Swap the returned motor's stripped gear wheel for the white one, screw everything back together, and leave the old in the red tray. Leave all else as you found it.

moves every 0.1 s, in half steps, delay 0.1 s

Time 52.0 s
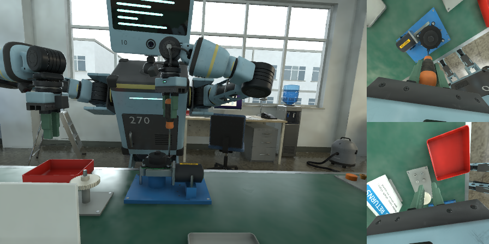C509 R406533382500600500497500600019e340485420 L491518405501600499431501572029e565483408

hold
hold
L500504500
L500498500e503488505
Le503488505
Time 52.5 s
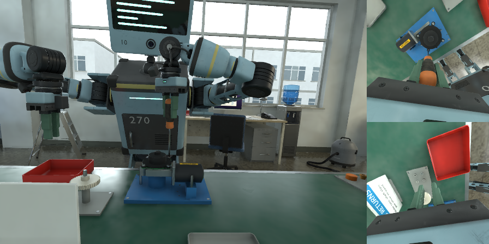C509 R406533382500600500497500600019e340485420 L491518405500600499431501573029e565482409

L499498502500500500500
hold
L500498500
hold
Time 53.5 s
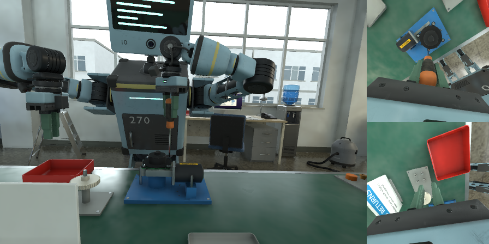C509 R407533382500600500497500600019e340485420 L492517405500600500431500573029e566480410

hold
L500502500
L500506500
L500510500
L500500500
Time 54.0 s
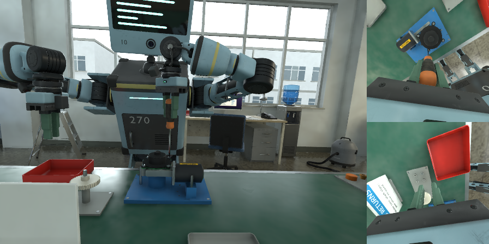C509 R406533382500600500497500600019e340485420 L492518405500600500431501573029e566480410

hold
hold
hold
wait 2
L500498500
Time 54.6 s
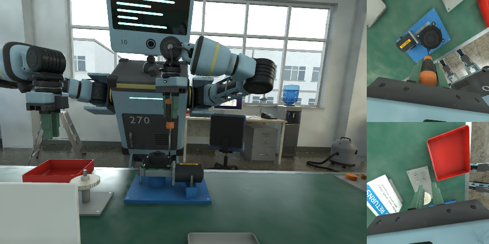C509 R406533382500600500497500600019e340485420 L492518405500600500431500573029e566480410

hold
L501498502
L500498506
hold
L499500502
hold
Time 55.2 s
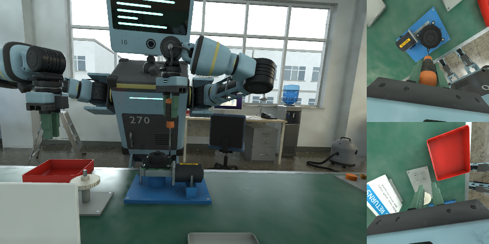C509 R406533382500600500497500600019e340485420 L492517406500600500431500572029e566480410

hold
L502502501
L502506501
L500510500
L500500500
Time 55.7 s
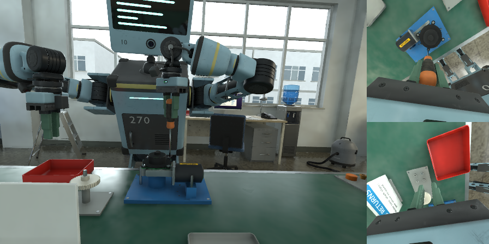C509 R406533382500600500497500600019e340485420 L492518406500600500431500572029e567480410

hold
hold
hold
hold
hold
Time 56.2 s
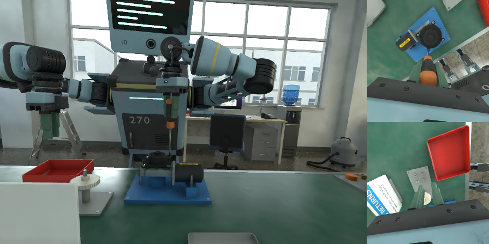C509 R406533382500600500497500600019e340485420 L492518406500600500431501573029e567480410

L500498500
L498498499
L496498499
L494498498
L494500498
hold
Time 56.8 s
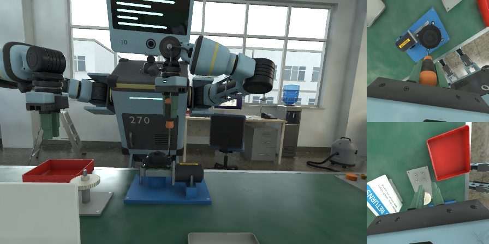C509 R406533382500600500497500600019e340485420 L491517406500600500431500573029e566480410

L501500498
hold
hold
L500504500
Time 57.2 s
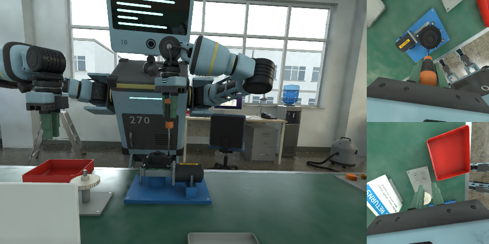C509 R406533382500600500497500600019e340485420 L491517405500600500431500573029e566480409

L500508500
L500510500
L500498500
hold
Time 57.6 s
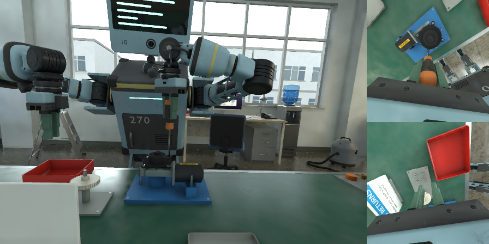C509 R406533382500600500497500600019e340485420 L491518406501600500431501573029e566481409

hold
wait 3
L498498499
L500496500
L504496501
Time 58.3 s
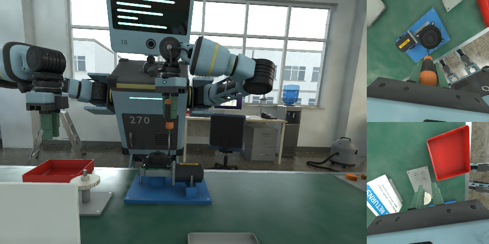C509 R406533382500600500497500600019e340485420 L491518405500600500431501573029e566480409

L506498500
L504500499
L502500499
hold
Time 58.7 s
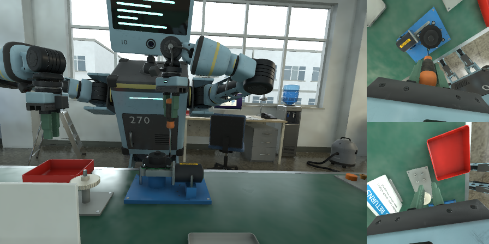C509 R407533382500600500497500600019e340485420 L492517405500600500431500573029e567481410

hold
hold
L500504500
L500508500
L500500500
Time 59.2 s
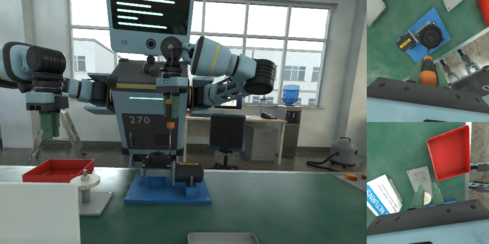C509 R406533382500600500497500600019e340485420 L492518405500600500431501572029e567481410

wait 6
L500498500
hold
L497498503
L495498505
L495498503
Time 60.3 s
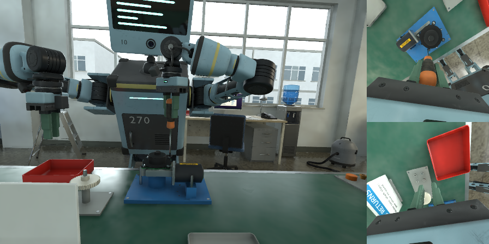C509 R406533382500600500497500600019e340485420 L492517406500600500431500572029e566481410

hold
L500500500
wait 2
L500504500
L500510500
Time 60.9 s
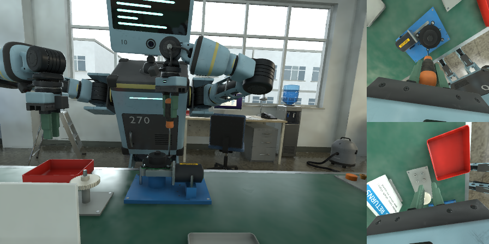C509 R406533382500600500497500600019e340485420 L491518406500600500431500573029e566481409

L500512500
L500498500
hold
hold
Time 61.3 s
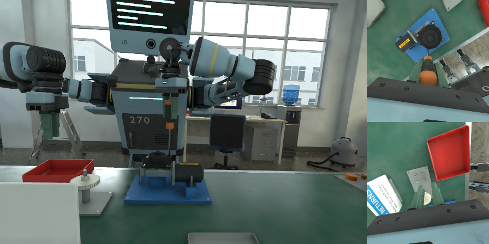C509 R406533382500600500497500600019e340485420 L491518406500600500431501573029e566481409

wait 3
L499496502
L500494500e502482507
L499496496e504476509
L500498494e502482507
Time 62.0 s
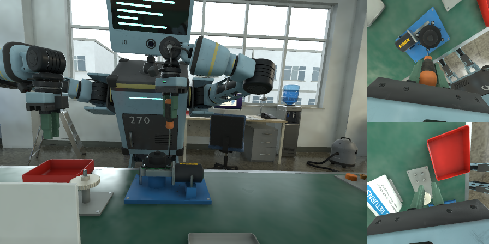C509 R406533382500600500497500600019e340485420 L491517406501600500431501573029e566478410

hold
hold
hold
hold
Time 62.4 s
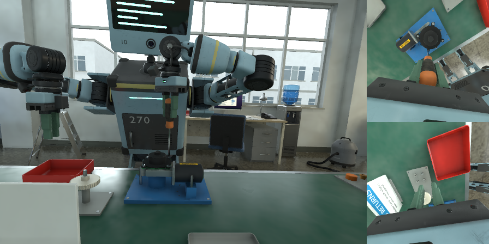C509 R406533382500600500497500600019e340485420 L491517405500600500431500573029e566477411

L500502500
L500506500
L500510500
L500500500
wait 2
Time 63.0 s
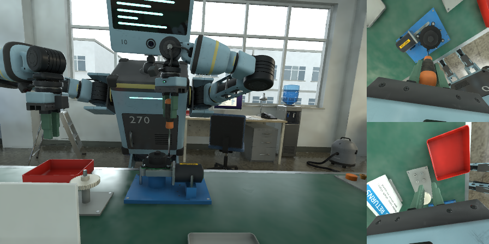C509 R406533382500600500497500600019e340485420 L491518405500600500431501573029e566478411

hold
hold
hold
L500492500
L500486500
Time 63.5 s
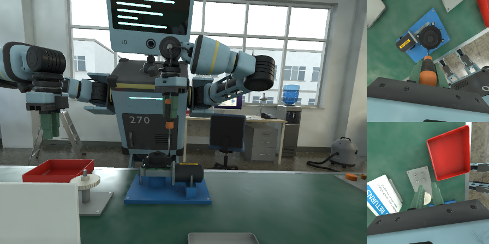C509 R406533382500600500497500600019e340485420 L491518405500600500431500573029e566478411

L500488500
hold
hold
hold
L499478502500522500500
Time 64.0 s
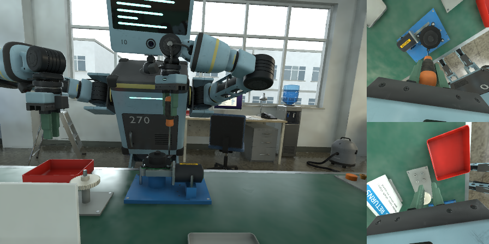C509 R406533382500600500497500600019e340485420 L491516405500600500431501573029e566477411

L501458502500544500500
L503466503500554500500e498496499
L503486503502554501500e501504498
L501498502502534501500
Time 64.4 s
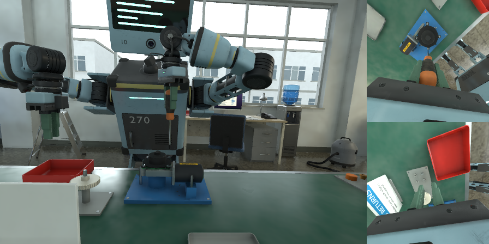C509 R406533382500600500497500600019e340485420 L492509406500600499458501591029e565476411

hold
hold
hold
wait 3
L498512499
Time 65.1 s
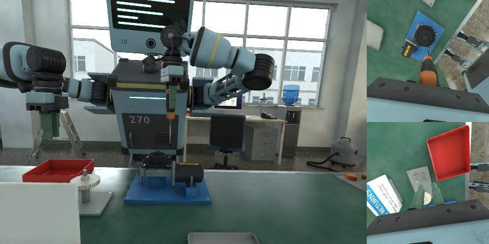C509 R406533382500600500497500600019e340485420 L492510406500600500467500594029e565477410

L499524498
L499530498
L500528500
L500522500
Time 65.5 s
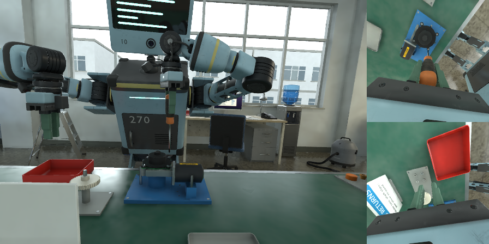C509 R406533382500600500497500600019e340485420 L491515405500600500467500594029e565479410

L500516500
L500512500
L500510500500492500500
L501504498498452499500e505490505
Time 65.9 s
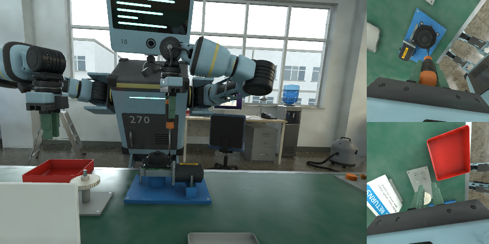C509 R406533382500600500497500600019e340485420 L491518406500600500466500594029e566482409

L502502499498408499500e505474512
L502502499498388499500
L501500498498384499500e505468514
L501500498498384499500
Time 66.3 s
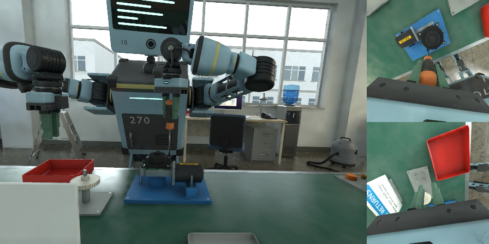C509 R407533382500600500497500600019e340485420 L492518406500600500409500542029e567476412

L501500498498384499500e503472513
L501500498496384499500
L501500498496384499500e502468515
L501500498496384499500
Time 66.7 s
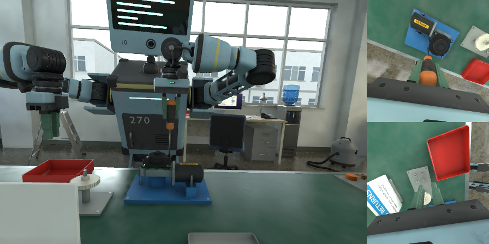C509 R406533382500600500497500600019e340485420 L492518406500600501405500468029e568472414

L501500496496384499500e501464519
L501500496496384499500
L501500498496384499500e499466518
L501500498496384499500
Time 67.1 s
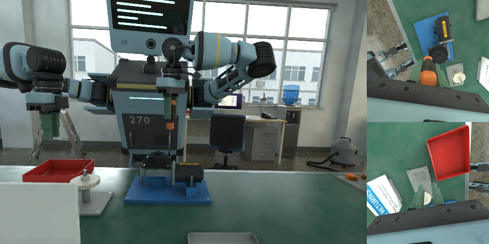C509 R406533382500600500497500600019e340485420 L492519406500600502474501403029e568463418

L501500498494384498500e495464519
L501498496496384499500
L501498496496384499500e492462523
L499500496497384497500
